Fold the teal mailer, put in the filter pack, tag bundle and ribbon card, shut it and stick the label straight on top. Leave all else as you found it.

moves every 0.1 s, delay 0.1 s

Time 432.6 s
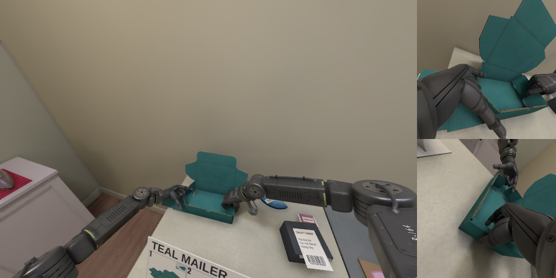C533 R524655342509600497405509530016t512521606i512562602m505539554r492536548l482534543e599577302 L473650353590536475479486403078t510526596i517411604m505460564r491466556l482467550e408609274

L501503498514502495500
L501503498516503495500
L501503499516503495500
L501503499515503495500
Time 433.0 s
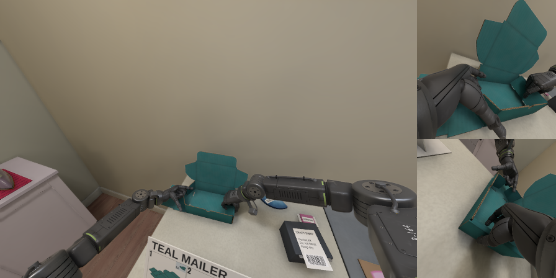C533 R524655342509600497405509530016t512521606i512562602m505539554r492536548l482534543e599577302 L473650354591535478477500403078t510526596i517411604m505461564r491466556l482467550e410612273

L501502499510502497500
hold
L500501498502500499500
hold
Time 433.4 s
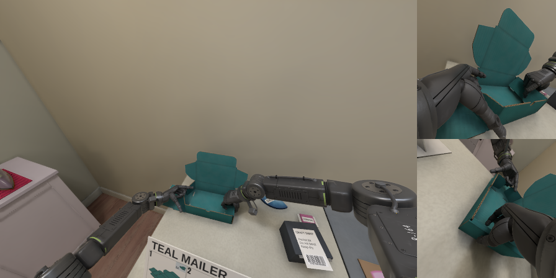C533 R524655342509600497405509530016t512521606i512562602m505539554r492536548l482534543e599577302 L473650354592535480474514404078t510526596i517411604m505461564r491466556l482467550e414615272

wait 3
Li501494497
Li502494497
Li503494497
Li502494497
Li501494497
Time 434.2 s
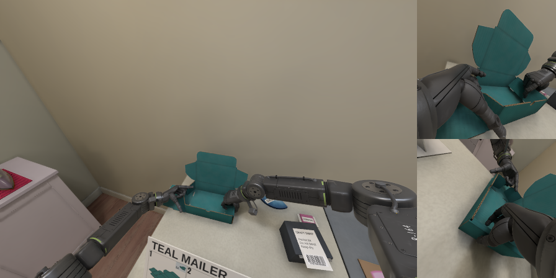C533 R524655342509600497405509530016t512521606i512562602m505539554r492536548l482534543e599577302 L473650354592535481474515404079t510526596i519407603m505460564r491466556l482467550e414615272

Li501494497
Li501494497
Li501494497
Li500494497
Li500494496
